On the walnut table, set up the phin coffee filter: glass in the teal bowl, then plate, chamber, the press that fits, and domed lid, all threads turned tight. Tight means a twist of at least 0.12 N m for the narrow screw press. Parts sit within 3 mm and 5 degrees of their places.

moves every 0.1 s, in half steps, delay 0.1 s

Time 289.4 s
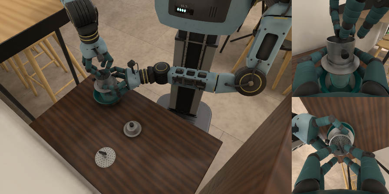C553 R452624378500600500412500452014t519486631i519516631m481515631r481486631e420565447 L455641374401507487487500599052t519534631i519466631m481462631r481538631e581625358

Rt500504500i500496500m500496500r500505500
R502498502500502500500t500504500i500496500m500496500r500505500
R508500503500536500500t500504500i500501500m500499500
R515500504500584500500t500499500m500502500r500505500
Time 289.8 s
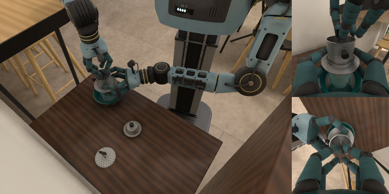C553 R452624378500600500412500452006t519490631i519512631m481511631r481491631e420565447 L455641374401507487487500599052t519534631i519466631m481462631r481538631e581625358

R523500503500626500500t500504498i500493497m500495498r500505497
R526500500500648500500t500509496i500483493m500486494r500512493
R525500494500656500500t500515493i500476489m500478489r500518489
R525500490500660500500e499484478
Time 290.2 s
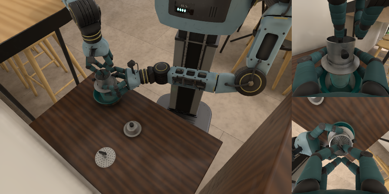C553 R454624378500600500400500507004t519491631i519511630m481509630r481496629e420565446 L455641374401507487487500599052t519534631i519466631m481462631r481538631e581625358

R522500485500660500500r500517490e498484472
R520500481500660500500e498484472
R515500478500660500500e499490468
R509498477500660500500e500490472
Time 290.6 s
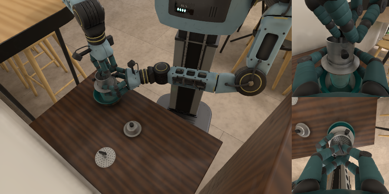C553 R458625376500600500443500582001t519492630i519510630m481507630r481496629e420563442 L455641374401507487487500599052t519534631i519466631m481462631r481538631e581625358

R503500475500660500500e500492474
R497500476500660500500e501494478
R493500479500660500500e500494486
R489500481500658500500t500511494i500481490m500483491r500516491e502494486
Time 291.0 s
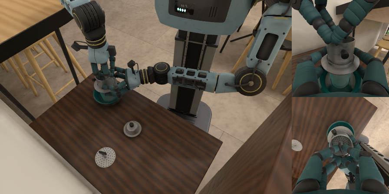C553 R458625372500600500529500596001t519492630i519510630m481507630r481496629e420562438 L455641374401507487487500599052t519534631i519466631m481462631r481538631e581625358

R490500487500620500500t500505498i500491497m500492497r500507497
R495498493500564500500t500499500i500501500m500501500r500499500
R505498503500488500500t500497500i500503500m500503500r500497500
R514498510498422500500t500496500i500504500m500504500r500496500
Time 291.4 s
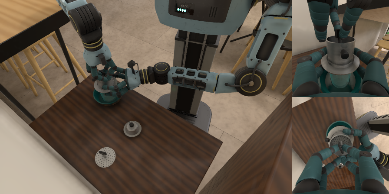C553 R456625370501600500584499554003t519491630i519511631m481508630r481496630e420561436 L455641374401507487487500599052t519534631i519466631m481462631r481538631e581625358

R517498518498376500500t500486501i500513500m500513501r500485501
R515496522498354500500i500514500m500513501r500484501
R512498525500346502500i500509500m500511501r500486501
R506498527500344502500m500506500e499504522
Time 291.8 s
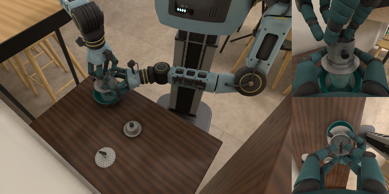C553 R458625371501600500544500590024t519480631i519521631m481517631r481485630e420562438 L455641374401507487487500599052t519534631i519466631m481462631r481538631e581625358

R500498526500342502500m500503500r500496500e501506522
R495498525500342500500t500499500m500502500e500506530
R491500521500342500500e502510526
R487500520500344500500e502512528
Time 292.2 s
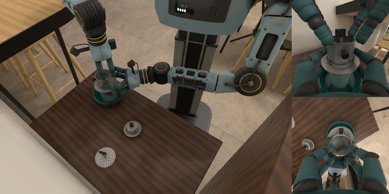C553 R458624375500600500459500591031t519476631i519524631m481523631r481477631e420563441 L455641374401507487487500599052t519534631i519466631m481462631r481538631e581625358

R482498515500344500500e502510526
R479498511500344500500t500503500i500498500m500498500r500501500e503508522
R478498505500342500500t500505500i500496500m500495500r500504500
R480500501500344500500t500505500
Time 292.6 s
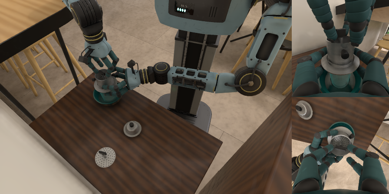C553 R455624378500600500404500526031t519476631i519524631m481524631r481477631e420565446 L455641374401507487487500599052t519534631i519466631m481462631r481538631e581625358

R486498498500378500500t500505500i500496500m500495500r500504500
R494498499500426500500t500505500i500496500m500495500r500504500
Rt500505500i500496500m500495500r500504500
Rt500505500i500496500m500495500r500504500
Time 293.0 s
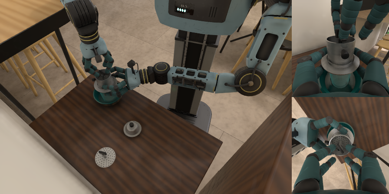C553 R452624378501600500410501456020t519483631i519519631m481518631r481481631e420566447 L455641374401507487487500599052t519534631i519466631m481462631r481538631e581625358

Rt500505500i500496500m500495500r500504500
Rt500505500i500496500m500495500r500504500
Rt500505500i500496500m500495500r500504500
Rt500505500i500496500m500495500r500504500
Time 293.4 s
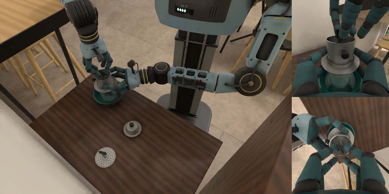C553 R452624378501600500412501452010t519489631i519515631m481512631r481485631e420566447 L455641374401507487487500599052t519534631i519466631m481462631r481538631e581625358

Rt500500499i500496500m500495500r500504500
R502500502498506502500t500499499i500496500m500495500r500504500
R508500503500544502500t500502499i500499500m500499500r500499500
R515500504500588500500t500512496i500488495m500488494r500511495
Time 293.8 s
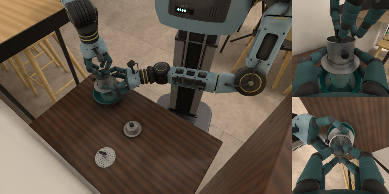C553 R452624378500600500412500453006t519489631i519512631m481507631r481490631e420566447 L455641374401507487487500599052t519534631i519466631m481462631r481538631e581625358

R523500503500622500500t500522489i500474485m500475483r500525485
R524502501500636500500t500529481i500462472m500465471r500536473
R524500497500642500500t500527482i500463472e500490484
R523500493500644500500t500525483i500463472e499488478
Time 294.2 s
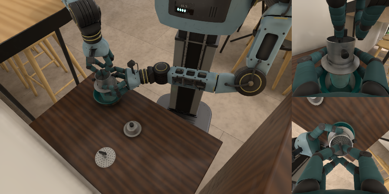C553 R454625378500600500400500507000t519494630i519510630m481503629r481493629e420566446 L455641374401507487487500599052t519534631i519466631m481462631r481538631e581625358

R521498489500644500500t500525484m500468473e500484474
R518498485500644500500
R514498482500644500500
R511498480500644500500
